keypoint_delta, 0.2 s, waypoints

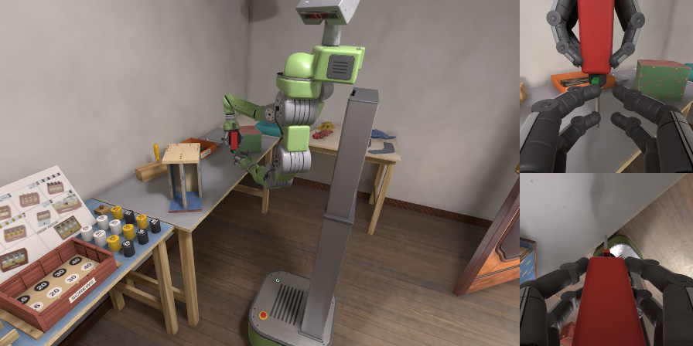R -127 595 1456, 11 97 -19, 88 0 48, 35, tips 19 -24 145, 18 26 146, -18 24 145, -18 -25 145. L -85 641 1410, -49 0 87, 87 0 49, 11, tips 18 14 146, 18 -14 146, -18 -14 147, -18 13 146. Base. Camera 1620, 2 47 88, 100 -5 0

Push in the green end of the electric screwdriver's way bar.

R500499500511499508486500493t499537481i500447466m500448465r500551466 L500502500495499498503499502t500500500i500500500m500500500r500500500 B499500500
